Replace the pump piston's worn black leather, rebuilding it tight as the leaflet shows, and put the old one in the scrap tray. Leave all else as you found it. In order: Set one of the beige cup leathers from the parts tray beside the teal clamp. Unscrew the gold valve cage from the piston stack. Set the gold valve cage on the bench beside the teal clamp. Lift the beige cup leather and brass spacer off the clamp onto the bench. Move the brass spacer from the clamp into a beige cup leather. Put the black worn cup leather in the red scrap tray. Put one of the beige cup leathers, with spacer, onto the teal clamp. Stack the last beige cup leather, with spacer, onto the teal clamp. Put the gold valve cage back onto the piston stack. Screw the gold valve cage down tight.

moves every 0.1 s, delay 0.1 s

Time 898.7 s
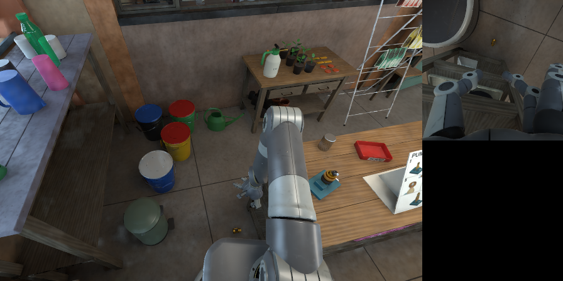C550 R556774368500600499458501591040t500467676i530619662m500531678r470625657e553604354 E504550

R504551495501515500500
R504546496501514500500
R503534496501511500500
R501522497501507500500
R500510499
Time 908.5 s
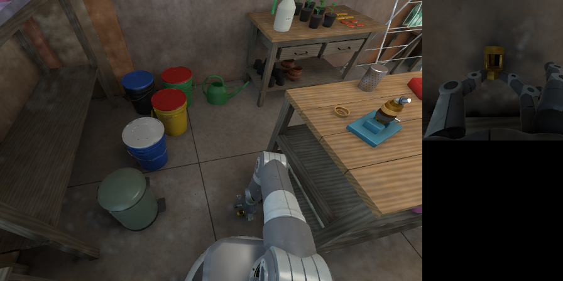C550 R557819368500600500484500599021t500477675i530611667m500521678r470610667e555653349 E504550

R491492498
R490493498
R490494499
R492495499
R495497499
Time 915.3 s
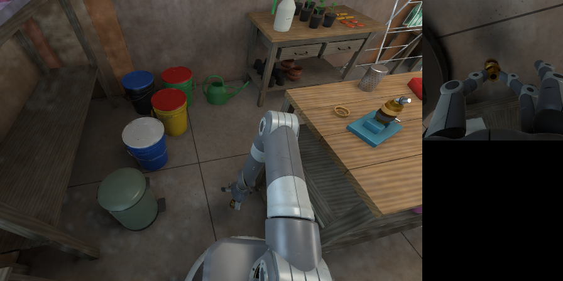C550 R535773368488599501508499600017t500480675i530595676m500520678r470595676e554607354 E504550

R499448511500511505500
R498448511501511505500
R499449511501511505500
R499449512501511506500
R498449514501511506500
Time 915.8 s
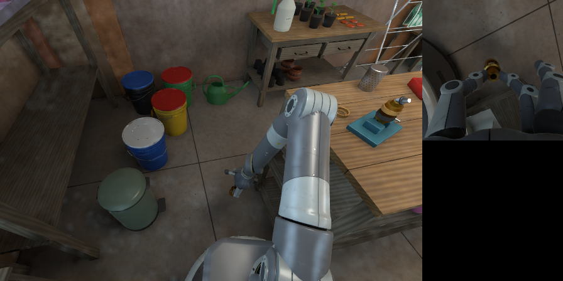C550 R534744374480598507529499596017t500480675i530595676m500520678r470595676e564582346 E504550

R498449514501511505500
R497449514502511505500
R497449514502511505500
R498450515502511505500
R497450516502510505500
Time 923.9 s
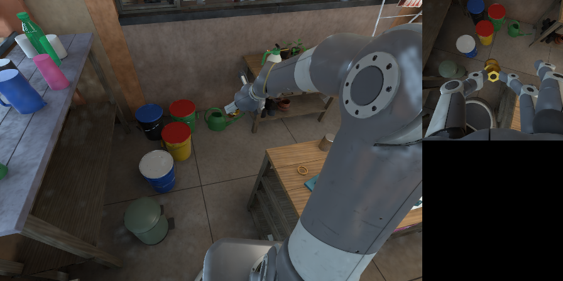C550 R528636409476583551590500543017t500480675i530595676m500520678r470595676e549527289 E504550

B492500522
R499498500 B490500528
B488500533
B486500538
R500499499 B483499544
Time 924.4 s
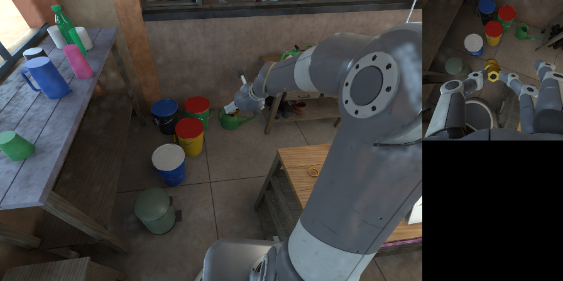C550 R527636409476583551590500543017t500480675i530595676m500520678r470595676e549527290 E504550

B482499550
B480499553
B478499557
R500499499 B477499562
B476498566
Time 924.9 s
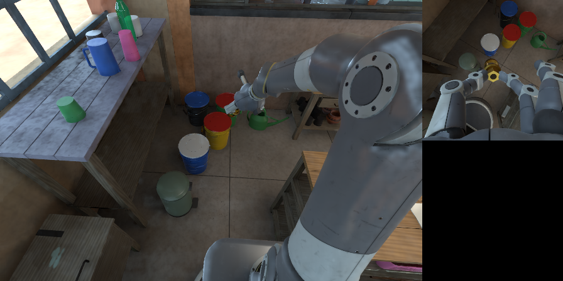C550 R527636409476583550590500543017t500480675i530595676m500520678r470595676e550527291 E504550

B474498570
R499499499 B473498571
B472498574
Rt500525489m500453470 B471498577
B470498579
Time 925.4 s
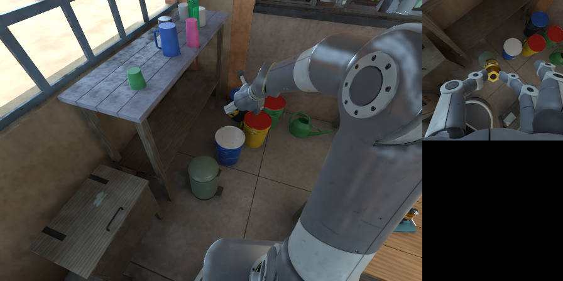C550 R527636409476583551590500543017t500480675i530595676m500520678r470595676e550527291 E504550

B470498581
B469497583
B469497583
B469497582
B469497582
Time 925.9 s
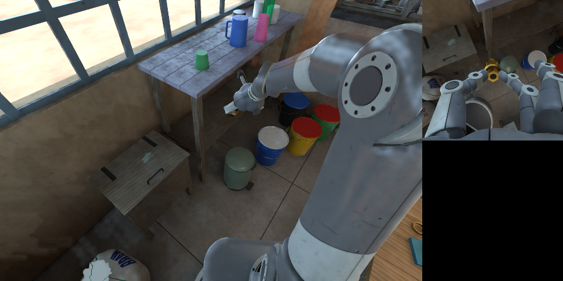C550 R527636409476583551590500543017t500480675i530595676m500520678r470595676e550527291 E504550

B469497582
B470497580
B470497579
B471497577
B472497575
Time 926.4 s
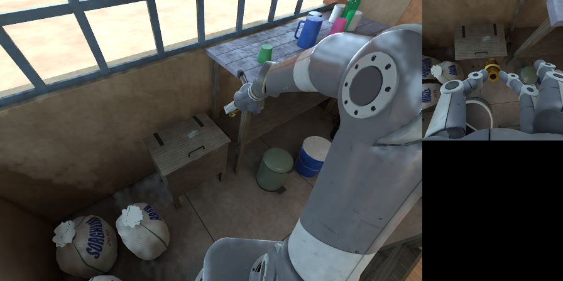C550 R527636409476583550590500543017t500480675i530595676m500520678r470595676e550527291 E504550

B473498572
B473498568
B475498567
B476498564
B478498559
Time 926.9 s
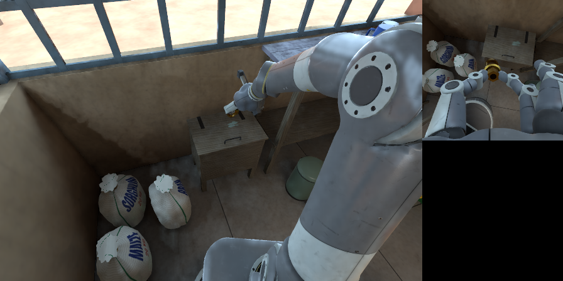C550 R527636409476583551590500543017t500480675i530595676m500520678r470595676e550527291 E504550

R501499500 B480498555
B482498551
B483498546
R501499500 B485499540
B487499535
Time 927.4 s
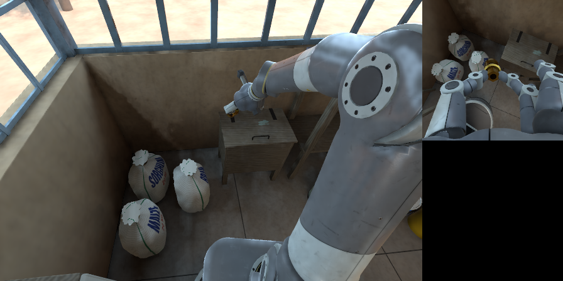C550 R527636409476583551590500543017t500480675i530595676m500520678r470595676e549527290 E504550

B489499531
B491499526
R501499500 B493499520
B495499514
B498499508
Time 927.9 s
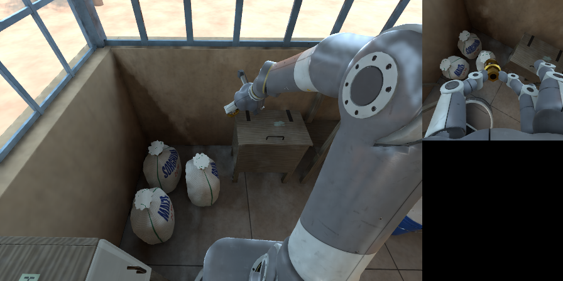C550 R528636409476583551590500543017t500480675i530595676m500520678r470595676e549527290 E504550

hold
hold
hold
hold
hold
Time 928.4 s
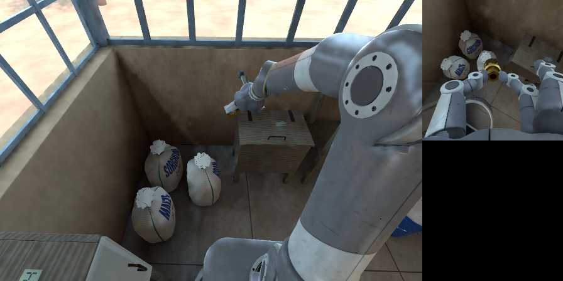C550 R528636409476583551590500543017t500480675i530595676m500520678r470595676e549527289 E504550

hold
hold
B498500500
B493500501
B485500501
B475500499
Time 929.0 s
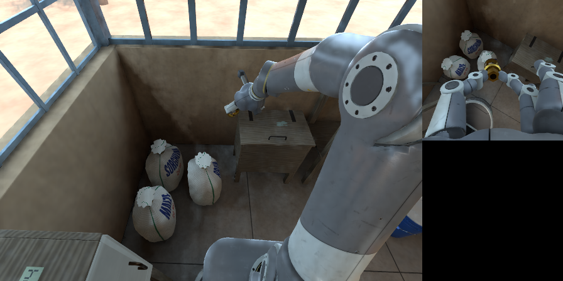C550 R528636409476583550590500543017t500480675i530595676m500520678r470595676e548527289 E504550

B467500496
B460501496
B453501498
B447501501
B442501503
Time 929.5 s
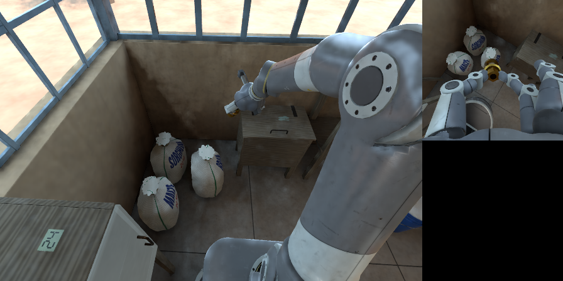C550 R528636409476583550590500543017t500480675i530595676m500520678r470595676e548527289 E504550

B437501504
B434501506
B432501507
B432501508
Rt500525489m500453469 B432501509
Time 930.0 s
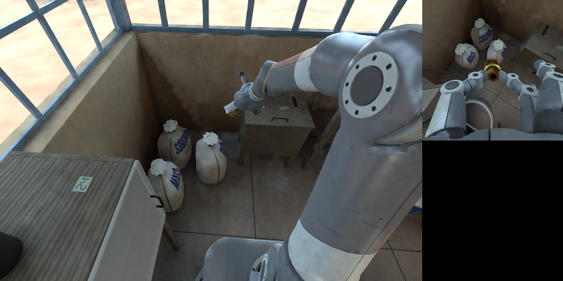C550 R528636409476583551590500543017t500480675i530595676m500520678r470595676e549527289 E504550

B434501510
B436501511
B440500511
B445500510
B451501507
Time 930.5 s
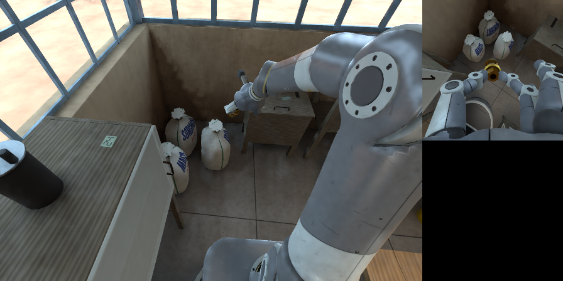C550 R528636409476583551590500543017t500480675i530595676m500520678r470595676e549527290 E504550

B457501506
B464501507
B472501506
B481501505
B490501504
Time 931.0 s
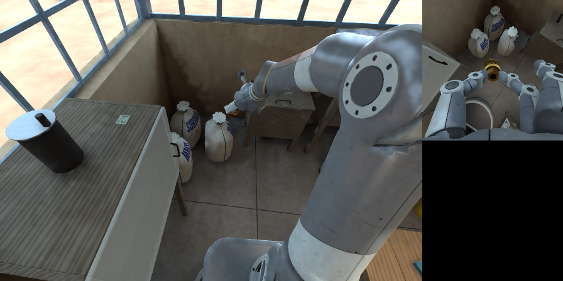C550 R528636409476583551590500543017t500480675i530595676m500520678r470595676e549527290 E504550

B497501500
B501501492
B503501483
B503501474
R502499500 B504500466
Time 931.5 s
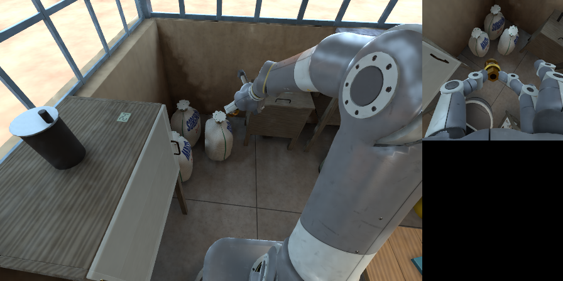C550 R528636409476583551590500543017t500480675i530595676m500520677r470595676e549527289 E504550

B505500459
B506500453
B507500447
B508500440
R501499500 B508500435
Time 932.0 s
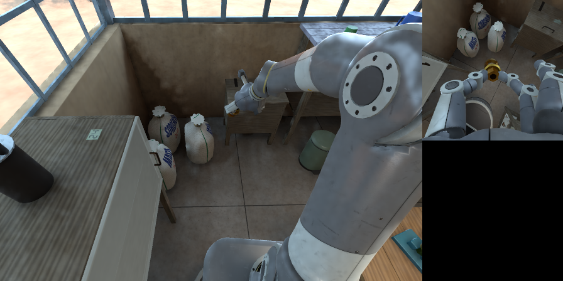C550 R528636409476583551590500543017t500480675i530595676m500520678r470595676e549527289 E504550

B509500430
R501499499 B510500426
B510500422
B510500419
R501499499 B511500417
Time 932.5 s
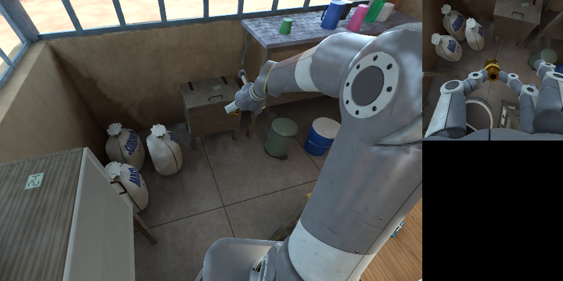C550 R528636409476583551590500543017t500480675i530595676m500520678r470595676e549527289 E504550

B511500416
B511500415
B511500416
B511500418
B510500420
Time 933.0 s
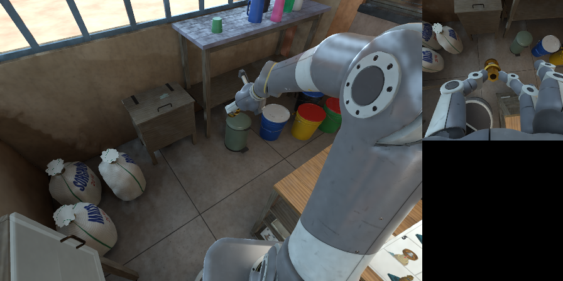C550 R528636409476583551590500543017t500480675i530595676m500520678r470595676e549527289 E504550

B510500424
B509500428
B509500433
B508500439
R499499500 B507500445
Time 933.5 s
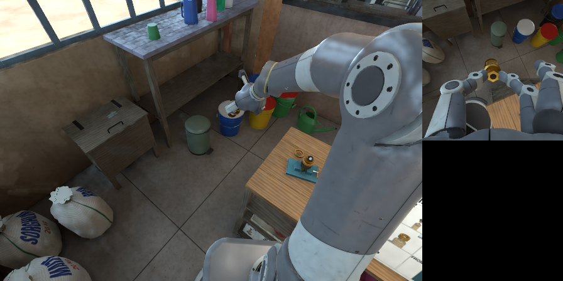C550 R528636409476583551590500543017t500480675i530595676m500520678r470595676e549527289 E504550

B507500452
B506500461
B504500468
R499499499 B503500476
B503500485
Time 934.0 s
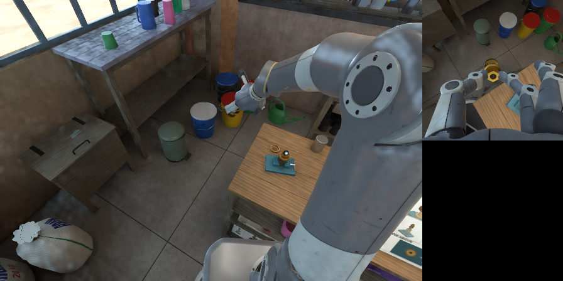C550 R528636409476583550590500543017t500480675i530595676m500520678r470595676e549527289 E504550

R498499499
hold
hold
hold
hold
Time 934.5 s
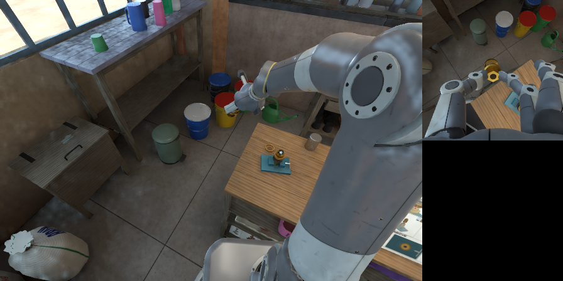C550 R527636409476583551590500543017t500480675i530595676m500520677r470595676e549527289 E504550

R506505495499502499500 B500500500
R513512489497505499500
R521519484495509498500
R527525481493511497500
R530528478492511497500
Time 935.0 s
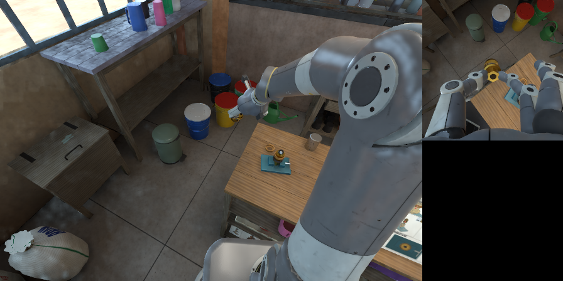C550 R533641405481585548593500536017t500480675i530595676m500520677r470595676e548527289 E504550

R531529477491512498500
R532530477491512498500
R532530478491512498500
R531529478491512498500
R532528478491513499500
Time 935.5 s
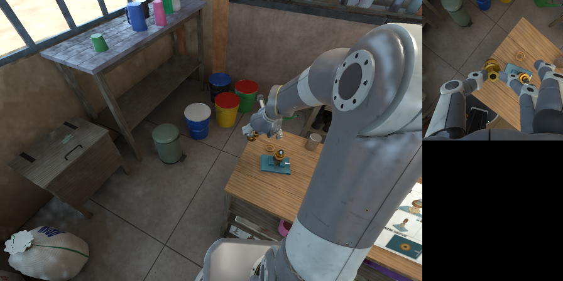C550 R551658392494593536599500514017t500480675i530595676m500520677r470595676e548528293 E504550

R532529477491513500500
R532530478491512500500
R532530478492512500500
R532529478492512500500
R532529478491512501500
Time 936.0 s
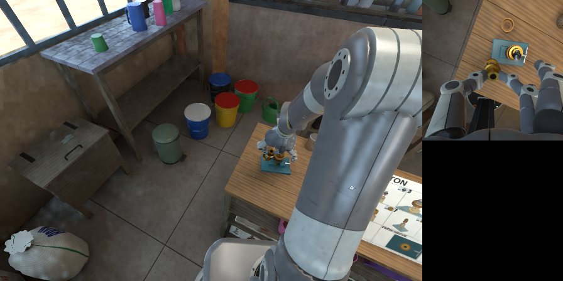C550 R568675379501598521599501490017t500479675i530595676m500520677r470595676e551532302 E504550

R531531480491512501500
R526536483492512501500
R519538487492511502500
R511534492494509502500t500525490m500452468
R506527497496507501500
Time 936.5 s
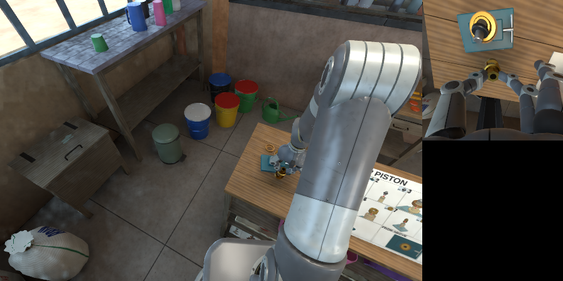C550 R583694369501600504595501467017t500479675i530595676m500520677r470595676e558543317 E504550

R501517499
R499509500
R499504500
R500501500500500500500
hold
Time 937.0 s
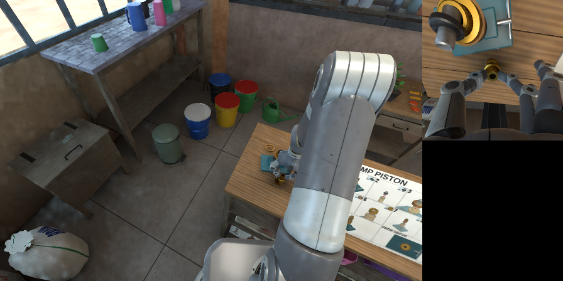C550 R585703368500600500592500462017t500478676i530595676m500519677r470595676e560549324 E504550

hold
R500499500t500527488m500454469
hold
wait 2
R500500500t500523491m500459475
Rt500510497m500481492
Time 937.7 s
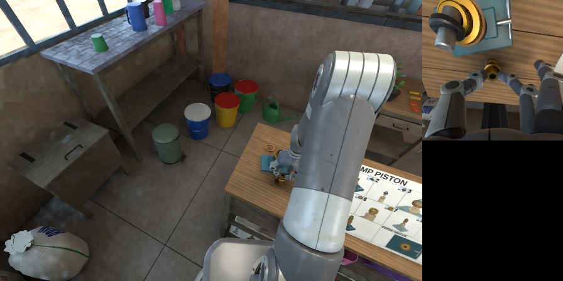C550 R585703368500600500592500461017t500478676i530595676m500519677r470595676e560549324 E504550

Rt500499500m500501500
Rt500498500m500502500
Rt500497500m500503500
Rt500497500m500503500
Rt500494499i500512494m500506500r500512494
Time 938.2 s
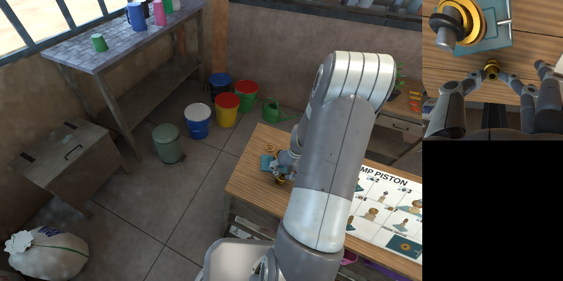C550 R585703368500600500592500461024t500475676i530595676m500522678r470595676e560549324 E504550

Ri500520489m500505500r500517491
Ri500520488r500517490
Rt500499500i500516489r500515489
Ri500511491r500513491
R500492500i500507494
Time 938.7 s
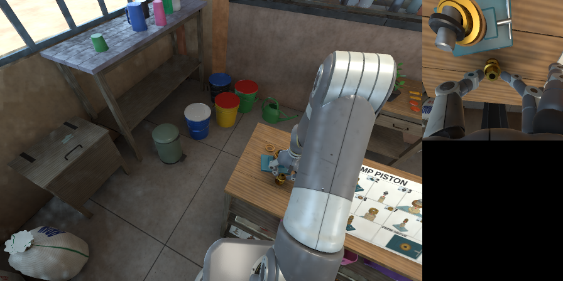C550 R585703368500600500592500461034t500470676i530619662m500527678r470616663e560549324 E504550

R500482499t500502500i500504496m500498500r500506495
R499470498504501498500t500505500m500496500
R499461498509501496500
R498456505512502495500t500501500m500498500
R497456514513502494500t500509497i500497503m500486495r500496503
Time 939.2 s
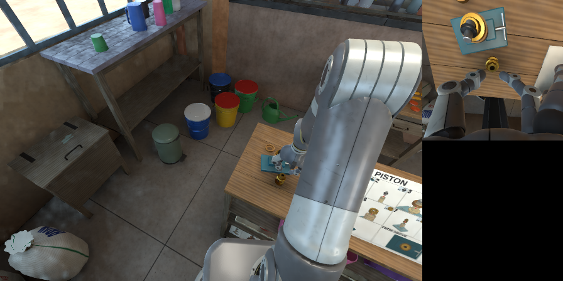C550 R585688368504599510592500460027t500474676i530624657m500524678r470625657e556540314 E504550

R495467527513502494500t500501500i500501500m500498500r500500501
R493481537513502494500t500509497i500497503m500488496r500497503
R494492535511502495500t500498502i500501499m500505503r500502499
R496497525508502496500
R498499513t500496502
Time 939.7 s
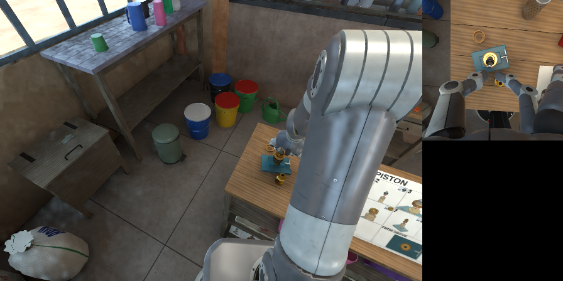C550 R582675384515594531590500457015t500479675i530623658m500517677r470624658e547533305 E504550

hold
hold
Rm500501500
R500500500
R501504502
R502510504
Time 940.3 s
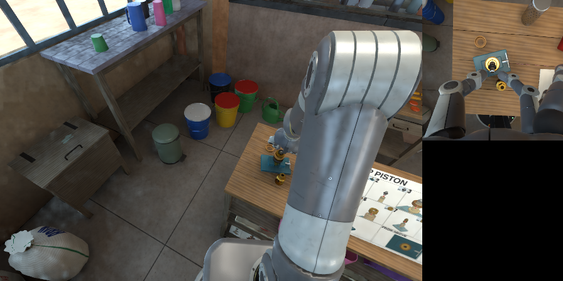C550 R582675386516593533590500456023t500476676i530624657m500522678r470625657e545534306 E504550

R502514504
R501516502
R500514499
R499511499
R500506500
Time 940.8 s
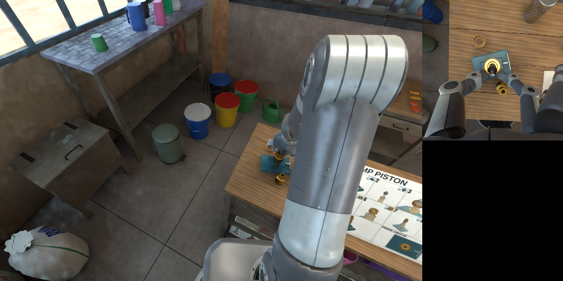C550 R582682388516593533590500456023t500476676i530624657m500522678r470625657e548538312 E504550

R500502500
hold
Rt500503500m500497500
R500500500t500505500m500494500
Rt500505500
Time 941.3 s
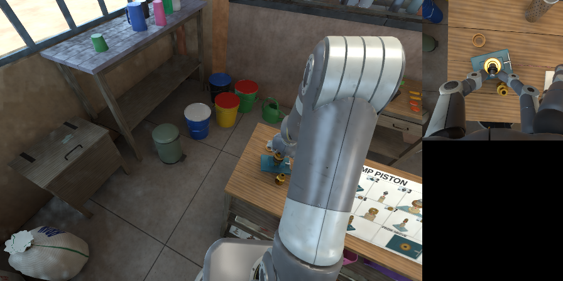C550 R582684388516593533590500456020t500477676i530624657m500521678r470625657e548538313 E504550

Rt500505500m500494500
Rt500505500m500494500
Rt500505500m500494500
Rt500502499m500497498
Rt500504498i500497503m500492496r500498502
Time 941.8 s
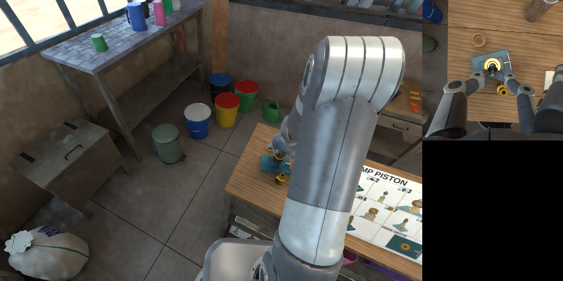C550 R582684388516593533590500456009t500483677i530624657m500515679r470625657e548538313 E504550

Rt500507497i500493506m500488495r500494505
Rt500507497i500493506m500487495r500491507
Rt500508497i500492506r500492506
Ri500492506r500492506
Ri500492506r500492505
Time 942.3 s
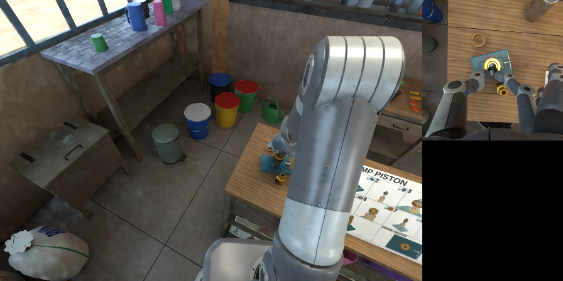C550 R582684388516593533590500456007t500483676i530616664m500514678r470615664e548538313 E504550

Ri500492505r500492505
Ri500492505r500492505
Ri500492505r500492505
R500498500i500492504r500492505
R500496500r500493504
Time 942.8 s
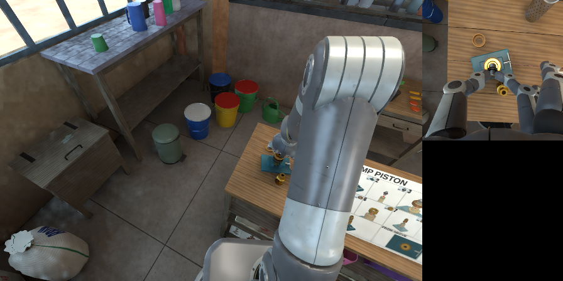C550 R582684388516593533590500456007t500483676i530603673m500514678r470603673e548538313 E504550

R500494501498500501500
R501493502494500503500i500495502r500498501
R502494503489499505500
R503495505486500507500
R503496506484500508500e511513516
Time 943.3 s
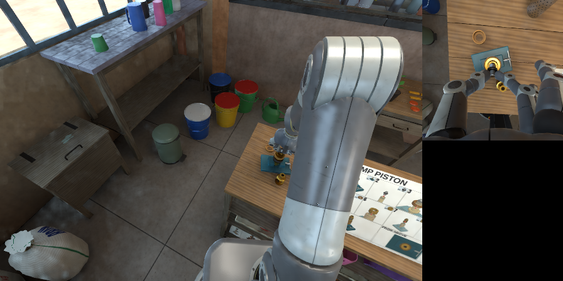C550 R583681388511597522590500457007t500483676i530595676m500514678r470598676e548539313 E504550

R503497506483500508500
R504498506483500508500
R504499507484500508500
R504500507484500508500
R504501506483500508500
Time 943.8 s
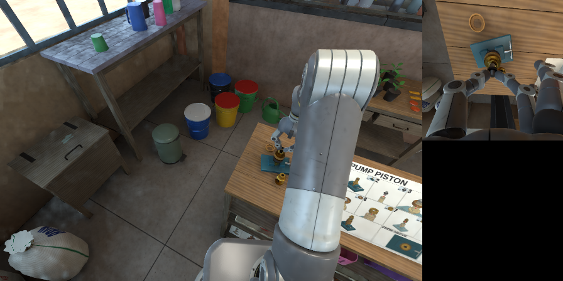C550 R584679391496600492590500456007t500483676i530595676m500514678r470598676e554548324 E504550

R503502506483499508500
R502502506484499509500
R502502505484500508500
R503503504484500508500
R501503502489500506500
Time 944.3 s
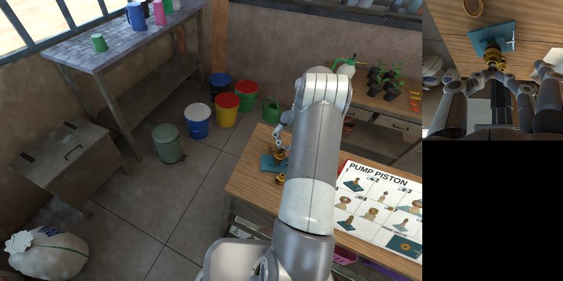C550 R585679394482590462590500457007t500483676i530595676m500514678r470598676e561568339 E504550

hold
R500499499
hold
hold
hold
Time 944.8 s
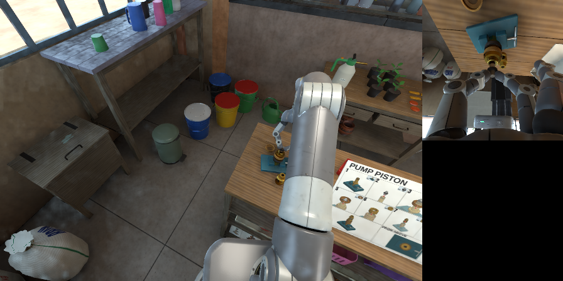C550 R585680394478587456590500457007t500483676i530595676m500514678r470598676e564576343 E504550

R500503499
R500505499
R500507500
R500507500
R500506500
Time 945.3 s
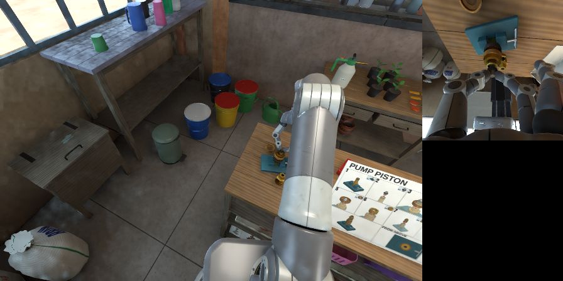C550 R585682394478587456590500457007t500483676i530595676m500514678r470598676e564577344 E504550

R500505500
R500503500
hold
hold
R500501500t500504499m500494498
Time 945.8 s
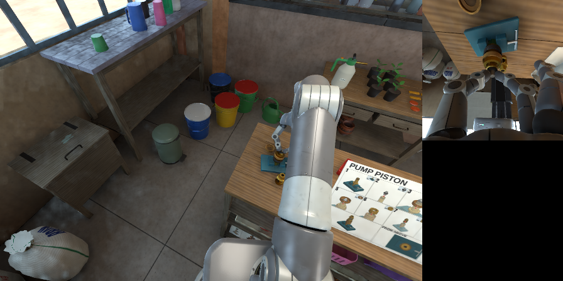C550 R586684394478587456590500457007t500483676i530595676m500514678r470598676e564579344 E504550

Rt500499500m500499500
Rt500498500m500502500
Rt500497500m500503500
Rt500497500m500504500
Rt500492500i500509496m500509500r500508496
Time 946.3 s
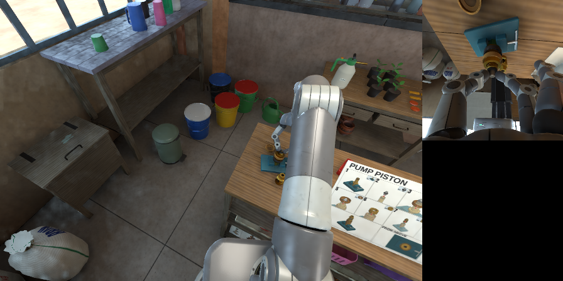C550 R586684394478587456590500457013t500480676i530595676m500516678r470598676e564579344 E504550

Rt500494500i500517491m500507500r500516491
Ri500517490r500516490
Ri500516489r500511492
Ri500514490r500505496
R500496500i500511492r500506495
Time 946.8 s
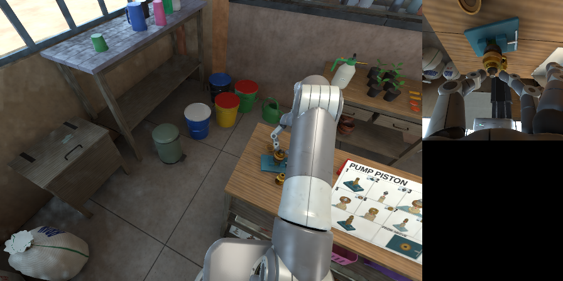C550 R586684394478587456590500457026t500474676i530616664m500524678r470613667e564579344 E504550

R500491500
R500490500501500499500t500492500i500502498m500508500
R499493499502500498500t500484500m500516500
R499495499506498497500i500501499
R499495499511497496500r500505496
